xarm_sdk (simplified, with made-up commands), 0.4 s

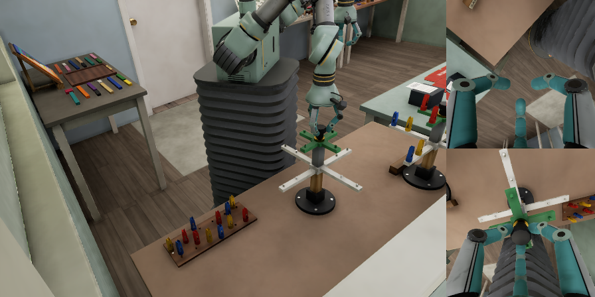R 374 -309 305, 0 0 -100, -96 -26 0, 30, tips 0 -23 146, 21 11 146, -19 11 146. L 350 178 414, 0 0 -100, -70 -71 0, 38, tips 0 27 132, 23 -13 132, -23 -13 132. Base. Camera 528 -1191 829, -41 72 -55, 90 43 -10
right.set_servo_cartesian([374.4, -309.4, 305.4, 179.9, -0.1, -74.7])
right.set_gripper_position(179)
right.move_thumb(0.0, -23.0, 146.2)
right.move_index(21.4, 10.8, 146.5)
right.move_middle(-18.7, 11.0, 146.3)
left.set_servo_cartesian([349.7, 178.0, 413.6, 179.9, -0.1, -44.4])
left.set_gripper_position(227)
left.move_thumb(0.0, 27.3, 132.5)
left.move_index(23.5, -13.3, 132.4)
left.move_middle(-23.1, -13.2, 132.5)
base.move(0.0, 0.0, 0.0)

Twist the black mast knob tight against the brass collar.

right.set_servo_cartesian([374.4, -309.3, 305.1, 179.9, -0.2, -131.5])
right.set_gripper_position(82)
right.move_thumb(0.0, 2.4, 133.2)
right.move_index(-10.2, -5.0, 125.8)
right.move_middle(10.9, -6.7, 125.7)
left.set_servo_cartesian([349.6, 178.0, 413.6, 180.0, 0.0, -44.4])
left.set_gripper_position(225)
left.move_thumb(0.0, 28.0, 132.4)
left.move_index(23.0, -13.2, 132.4)
left.move_middle(-23.2, -13.3, 132.4)
base.move(0.0, -0.1, 0.0)
